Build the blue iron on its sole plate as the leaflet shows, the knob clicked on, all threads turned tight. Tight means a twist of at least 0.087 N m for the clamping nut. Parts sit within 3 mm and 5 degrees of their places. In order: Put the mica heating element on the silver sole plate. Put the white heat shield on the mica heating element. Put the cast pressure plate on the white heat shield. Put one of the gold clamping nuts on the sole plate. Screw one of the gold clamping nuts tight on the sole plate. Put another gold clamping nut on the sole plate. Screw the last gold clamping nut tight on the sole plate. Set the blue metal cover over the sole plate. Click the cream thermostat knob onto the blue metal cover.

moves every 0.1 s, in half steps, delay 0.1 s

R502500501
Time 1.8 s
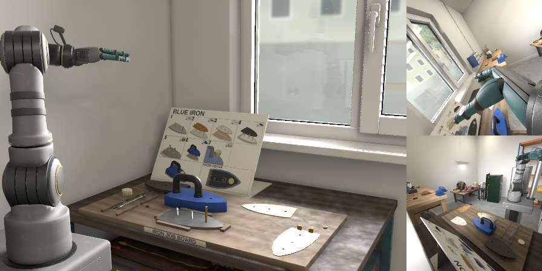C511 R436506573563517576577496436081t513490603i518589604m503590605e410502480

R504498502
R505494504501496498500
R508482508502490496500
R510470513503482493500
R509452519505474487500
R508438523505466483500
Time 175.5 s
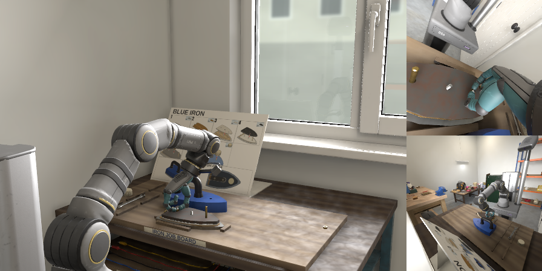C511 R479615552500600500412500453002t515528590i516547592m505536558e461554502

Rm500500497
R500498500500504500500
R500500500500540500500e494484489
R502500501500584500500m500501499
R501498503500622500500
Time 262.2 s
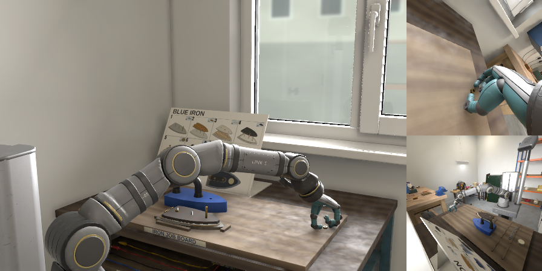C511 R581621533500600500597500526010t514524590i515556591m505537562e485565491

Rt500499501
Ri499501502
hold
hold
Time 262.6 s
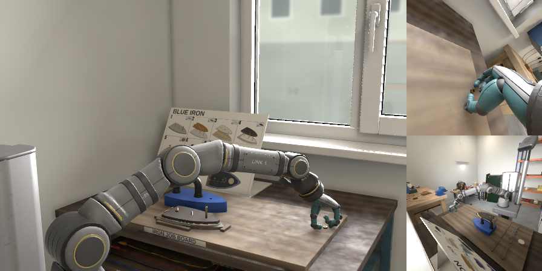C511 R581620533500600500597500526010t514523591i514555592m505537562e485565491

Rt501502500i500499501
Rt501505500i501495500
Ri501495500
R498500499i501494500
Rt500502500i501495500
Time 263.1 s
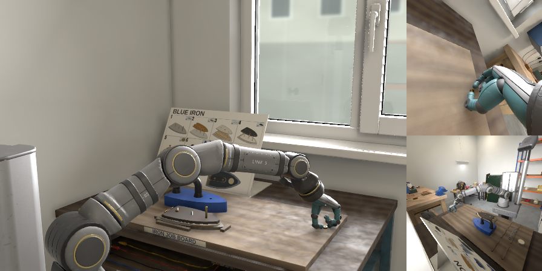C511 R581620533500600500597500526004t515527591i515551592m505537562e486565491

Ri500495500
Rt499502500i500495500
Rt500499499i500498499
Rt500502498i500497498m500500498
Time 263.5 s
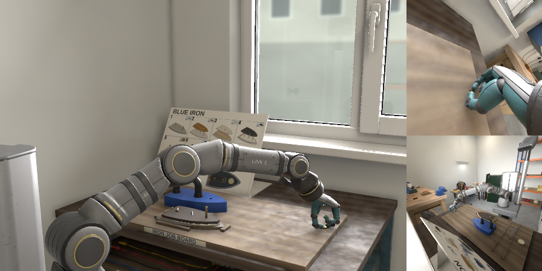C511 R581620533500600500597500526001t515528591i515547592m505537562e485564491

Rm500500497
Rt501504498i501496498
Rm500500497
Rt500504499
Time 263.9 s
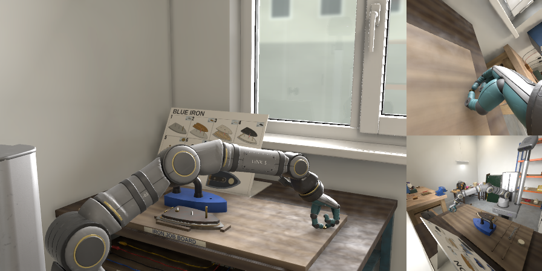C511 R581620533500600500597500526001t515528590i516547592m505537559e485564491

Rm500500497
hold
hold
R500492500t500505498i500495497m500501498
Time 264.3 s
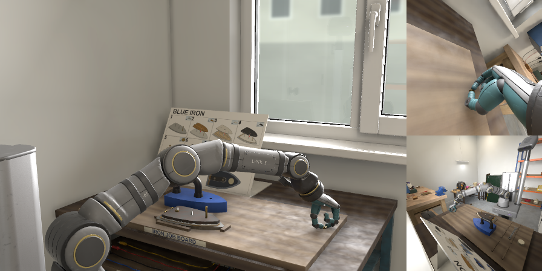C511 R581620533500600500597500526001t515528590i516547592m505537556e485564491

R500484500t500506497i501493496
R500476500t501507497m500500498
R500474500i502492496m500500498
R500472500
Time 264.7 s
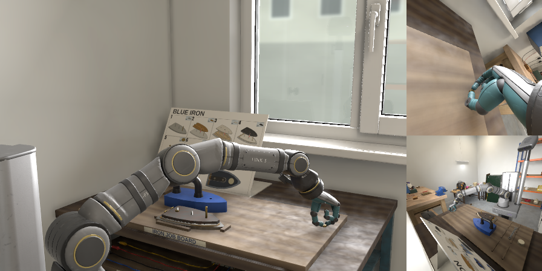C511 R581618533500600500597500526001t515528590i516546592m505537554e485564490

R500474500
R500480500
hold
hold
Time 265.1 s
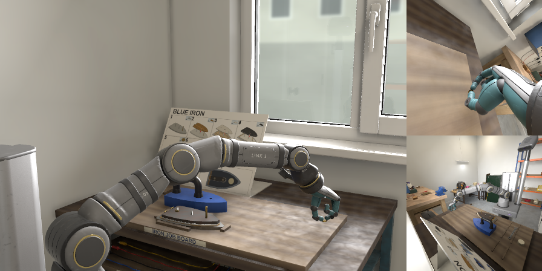C511 R581615533500600500597500526001t515528591i518546592m505537553e485563490

hold
hold
R493480501500498500500
R483462504500494500500
R457442508500484500500
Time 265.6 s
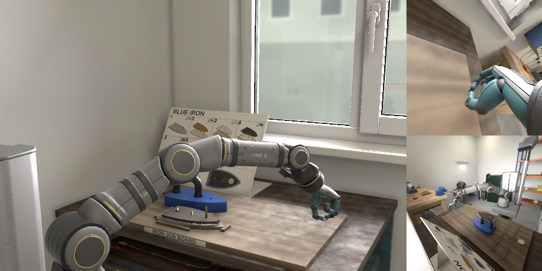C511 R580613533500600500596500526001t515528591i518546592m505537553e485562490

R430434512500476500500
R400434516500466500500
R375442519500460500500
R361454521499458502500
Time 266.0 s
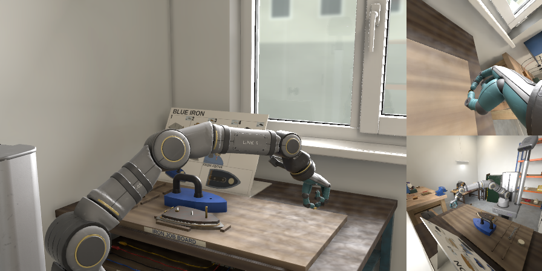C511 R570604534500600500592500538001t515528591i518546592m505537553e475549486

R352464522499456502500
R349474523499456502500
R346482524499456502500
R345490523499456502500
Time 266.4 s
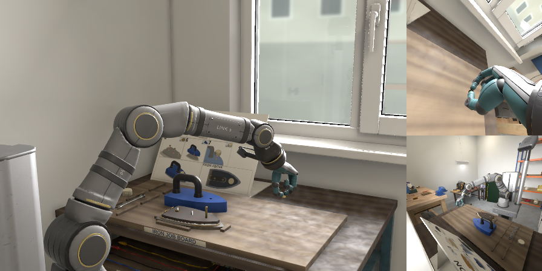C511 R548598538500600500582500558001t515528591i518546592m505537553e462537478

R345496522500456500500t502508496
R347502522500456500500
R347508522499456502500
R349516523499458502500
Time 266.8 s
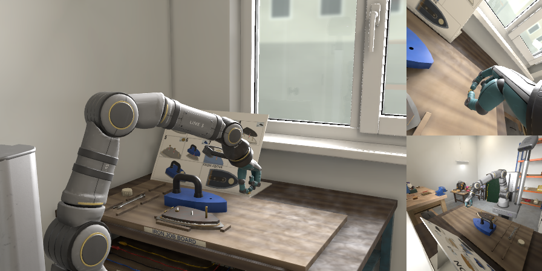C511 R525598541501600501566499575001t515528591i518546592m505537553e451531469

R351526524499458502500
R361536521499460502500
R375546519499462502500
R405554514499472502500
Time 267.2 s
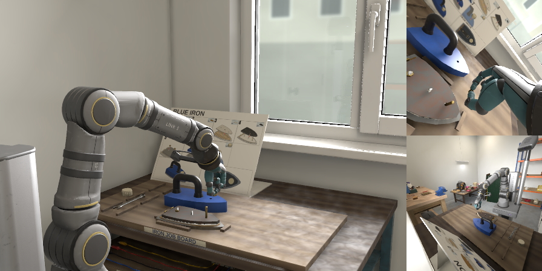C511 R503602545500600500548500587001t515528591i518546592m505537553e445529463

R435554510500482500500
R464542504
hold
hold
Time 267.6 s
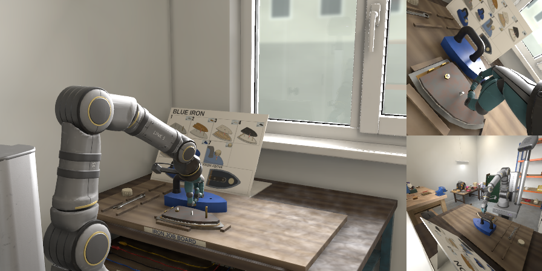C511 R492609546500600500539500592001t515528591i518546592m505537553e444529463

hold
hold
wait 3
R504500502
Rt503508497
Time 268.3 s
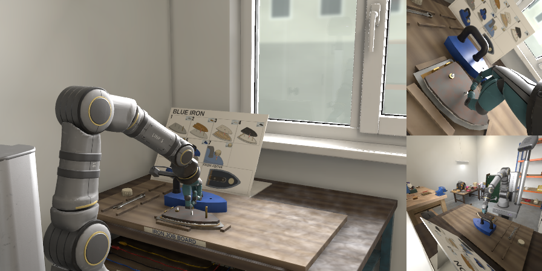C511 R492610546500600500539500592001t515528591i518546592m505537553e444529463

hold
hold
hold
R502502501t502510495i500491495
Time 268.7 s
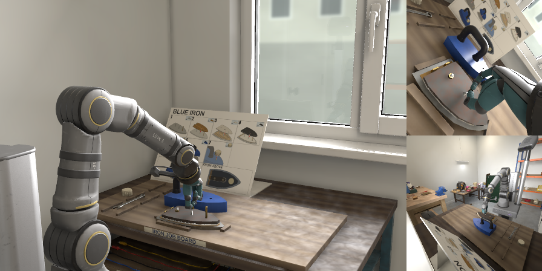C511 R492610546500600500539500592001t517528591i518546592m505537553e444529463

R502504501i500491494
R502506501t502511494
R500508500t500511494i502491495
R500508500
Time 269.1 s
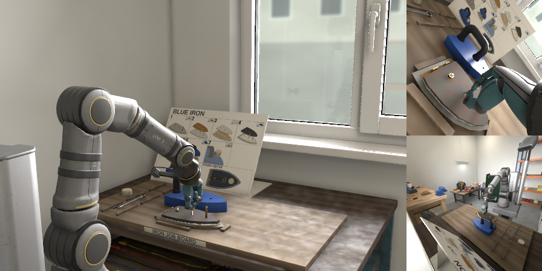C511 R492611546500600500539500592001t518528591i516546592m505537553e444529464

hold
hold
hold
R502504501
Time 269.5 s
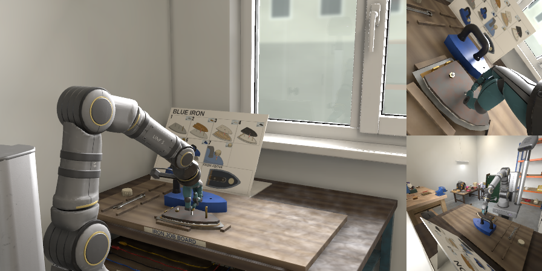C511 R492611546500600500539500592001t518528591i516546592m505537553e444529464

hold
hold
R500502500
R500500500
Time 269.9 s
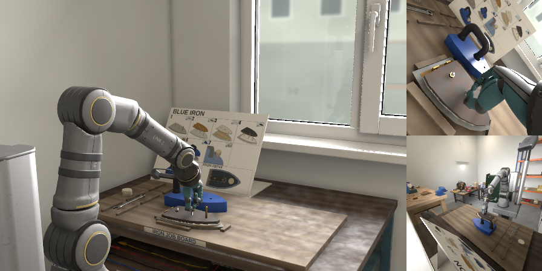C511 R492612546500600500539500592001t518528591i516546592m505537553e445529464

hold
R500502500
Rt499511495i502490494
R499504502
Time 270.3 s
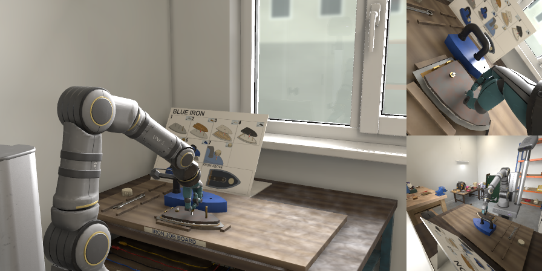C511 R492612546500600500539500592001t518528591i516546592m505537553e444529464

R501502503
hold
R504502502
hold
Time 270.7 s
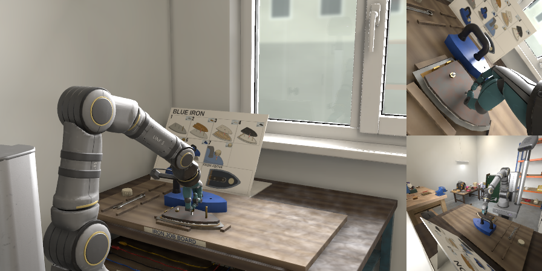C511 R492612546500600500539500592001t517528591i516546592m505537553e445529464

R503504499
hold
R501502498
hold
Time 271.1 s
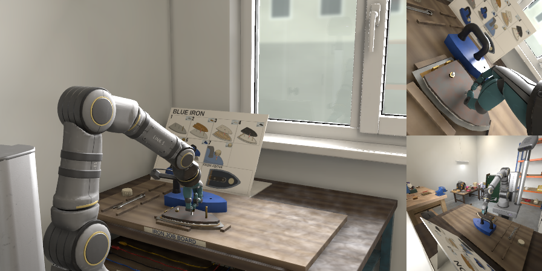C511 R492612546500600500539500592001t517528591i516546592m505537553e445529464

R499504497
R498504499
hold
R499502502
R500502500t499510494
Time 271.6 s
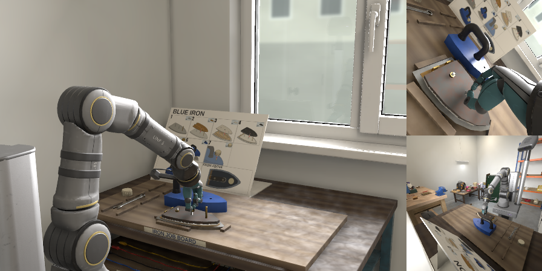C511 R492612546500600500539500592001t517528591i516546593m505537553e444529464

hold
hold
hold
hold
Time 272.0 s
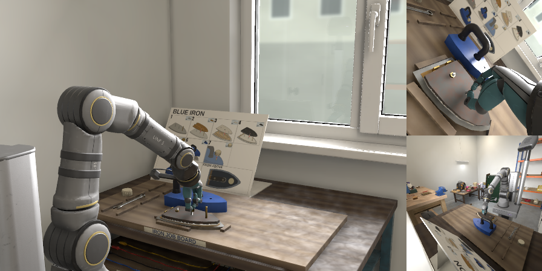C511 R492612546500600500539500592001t516528591i516546592m505537553e444529464

R502504501
R502504501499500502500
hold
R500504500
hold
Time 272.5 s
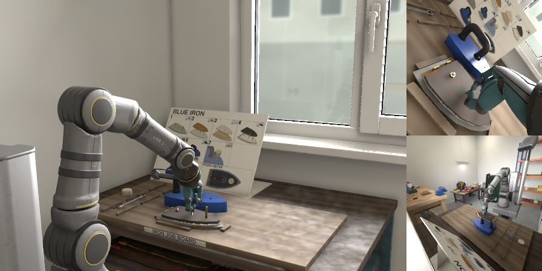C511 R492612546500600500539500592000t516532589i517541590m505537553e445529464

R499502502t500505499i500496499
Rt500502500i500499500m500500502
R501504503m500500503
Rt500503499i500498499m500500503
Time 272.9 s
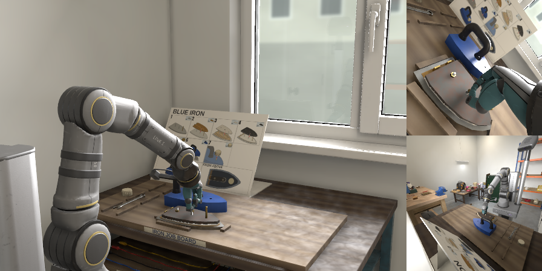C511 R492612546500600500539500592000t515532589i516541590m505537554e445529464

Rm500500503
R504504502
R504504500
R503506499
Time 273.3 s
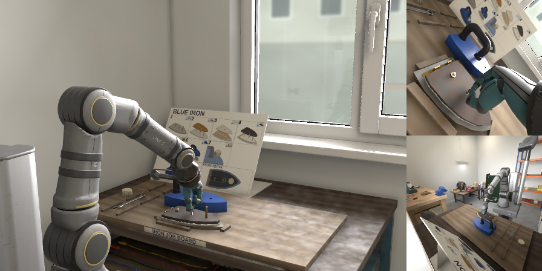C511 R492612546500600500539500592000t515532589i516541590m505537557e445529464

hold
R500504500
hold
R499504502
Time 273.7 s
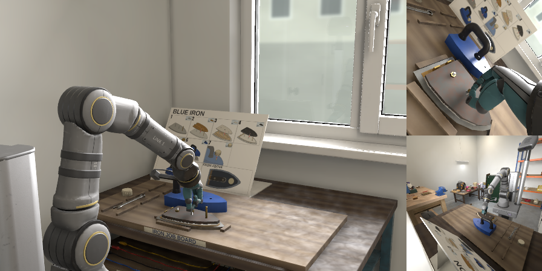C511 R492612546500600500539500592000t515532589i516541590m505537557e445529464

hold
hold
hold
R502506501
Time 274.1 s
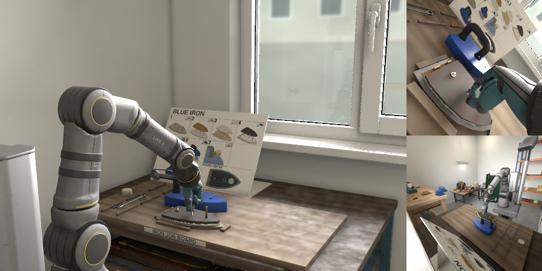C511 R492612546500600500539500592000t515532589i516541590m505537557e445529464

hold
hold
hold
hold
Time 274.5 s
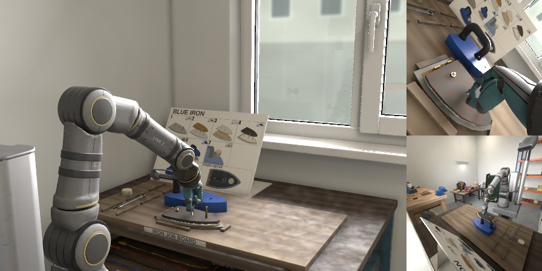C511 R492612546500600500539500592000t515532589i516541590m505537557e445529464

R500504500
hold
hold
R500504500
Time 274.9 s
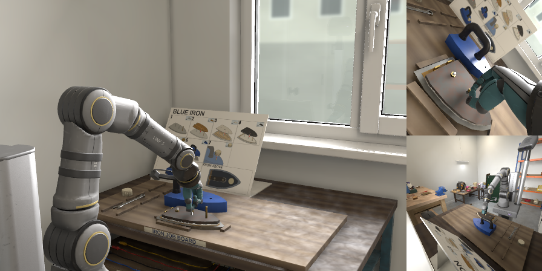C511 R492612546500600500539500592000t515532589i516541590m505537557e445529464

R500504500
hold
R501502498
R501502498
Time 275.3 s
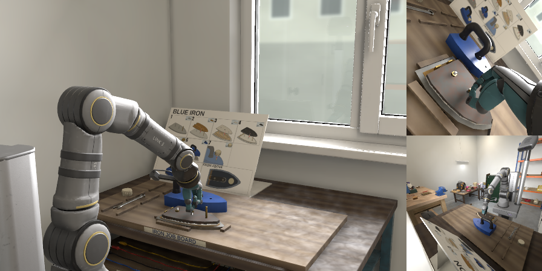C511 R491613546499600500539500592000t515532589i516541590m505537557e445529464

R501504498
hold
R500502500
R500502500t500504499i500497499
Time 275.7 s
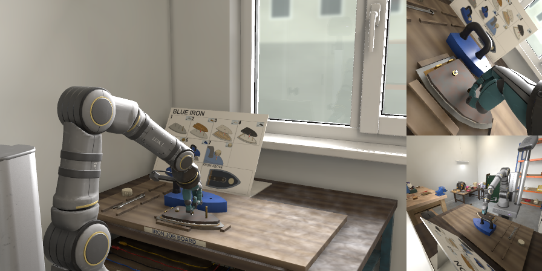C511 R491613545500600500539500592000t515532589i516541590m505537557e445529464

Ri501496498
R502500501t501505498m500500499
Rt501506497i501495497
Rt501507497i500495497m500500498
Ri500494497
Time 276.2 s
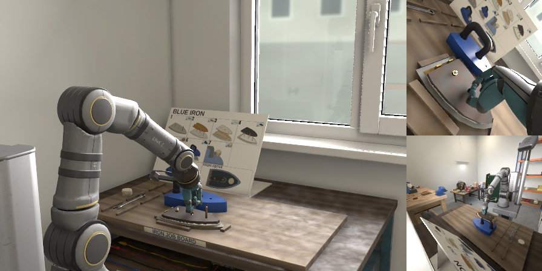C511 R491613545500600500539500592000t515533590i518541590m505537556e445529464

Rt501508496i500494496m500500498
Rt501506496m500500499
Rt501501498i500500498m500500502
R500498500t500494500i499509501m500500505
Rt500489502i498515502m500500505
R500498500t499490502i498513502m500500505
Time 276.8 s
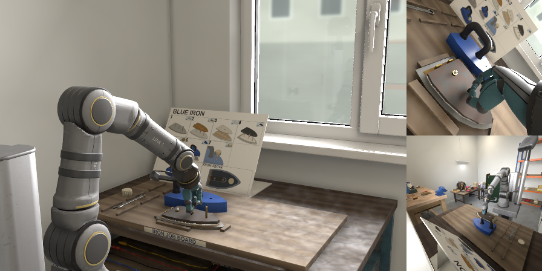C511 R491613545500600500539500592000t515530589i517546591m505537558e444529464

Rt500494501m500500504
Ri499503500
hold
Rt500501500i499499500
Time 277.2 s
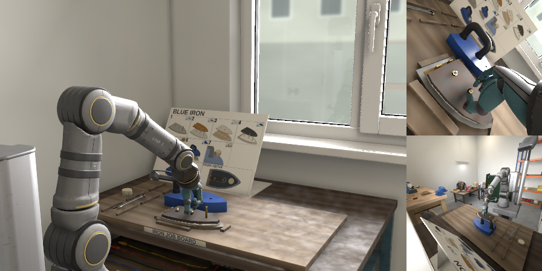C511 R491613545500600500539500592011t515523591i514556592m505537562e444529464

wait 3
R502500501
R501504503
R501506503
R502508505
R502508505
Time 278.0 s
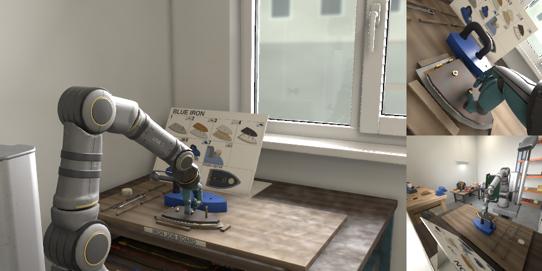C511 R491613546500600500539500592010t515523591i514555592m505537562e445529464

hold
R501504503
hold
hold
R499500502i500498500
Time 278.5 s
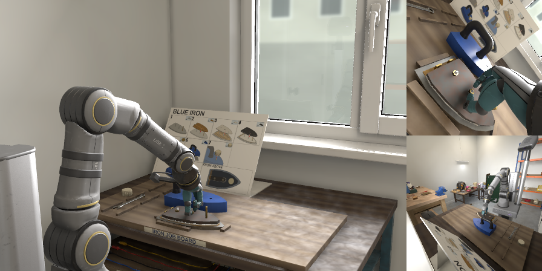C511 R492614546500600500539500592010t515523591i514555592m505537562e445529465

R497500501t500504500i501494500
hold
Rt500504500i501494500
Ri501494500
Rt500500499i501494500
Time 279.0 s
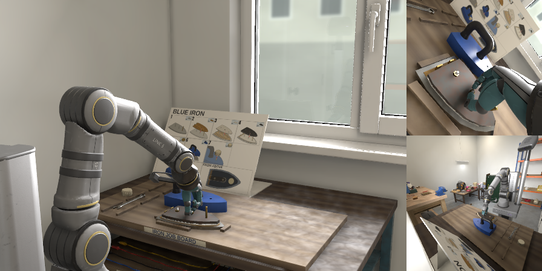C511 R491614546500600500539500592003t515527591i515549592m505537562e445529465

Rt500498499i500499499
R501502498500504500500t500502498i500497497m500500499
R501502498500522500500t501506497i501494495m500500497
R501502498500542500500t501508497i502492495
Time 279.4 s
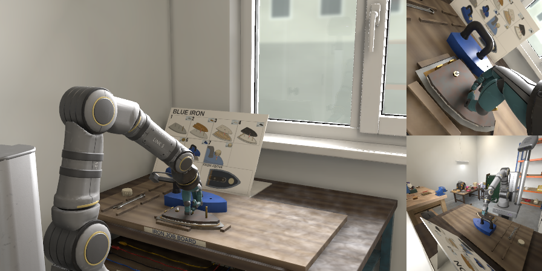C511 R491614546500600500540500592002t515527590i516546591m505537562e445529465

R501500498499560502500t501507497m500500497
R501500498500572500500t501508497i501490495m500500497
R501500498500580500500
R501500498501588498500m500500497
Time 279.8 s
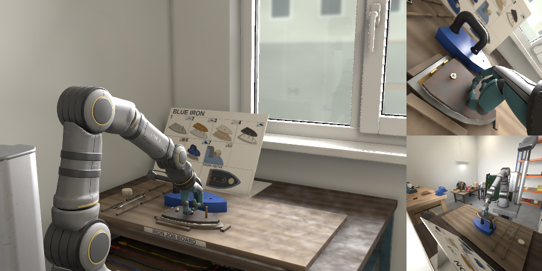C511 R491614546498600499565502576001t514529589i517547592m505537558e443529465

R503500497502598496500
R503500497500594496500
R503500499500568496500m500500498
hold
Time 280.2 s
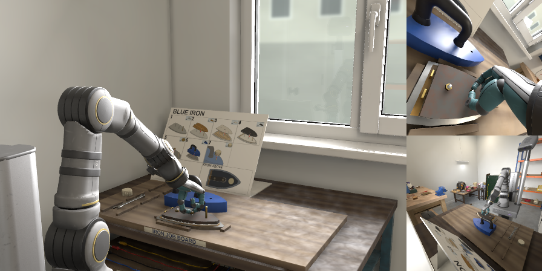C511 R491614546499600499592502538001t514528590i516547592m505537555e443530470

R501500498501518498500
Rm500501498
Rt502506497
Rt501507497
